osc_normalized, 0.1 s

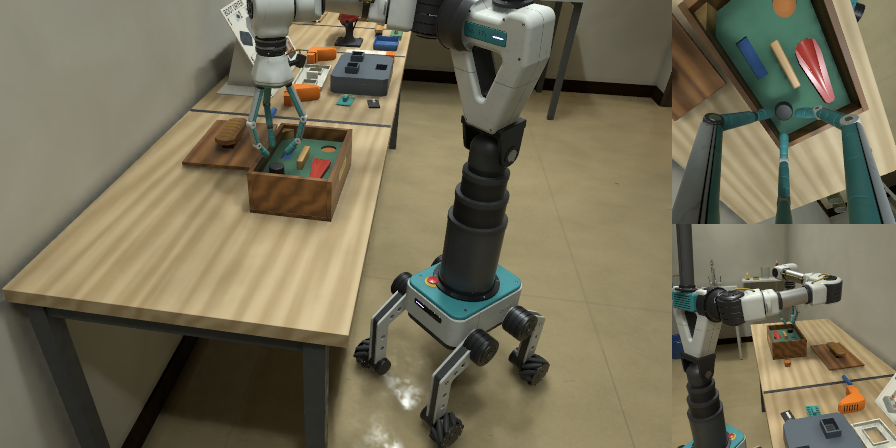R 556 -132 128, 0 0 -100, 27 96 0, 39, tips 0 -26 199, 22 13 199, -22 13 199. Base. Camera 1061 794 633, -49 -68 -55, -82 58 2

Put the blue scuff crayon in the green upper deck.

[0.000, 0.000, 0.000, 0.000, 0.000, 0.000, 0.55, 0.000, 0.000, 0.000, 0.000, 0.000, 0.000, 0.000, 0.000, 0.000, 0.000, 0.000, 0.000]
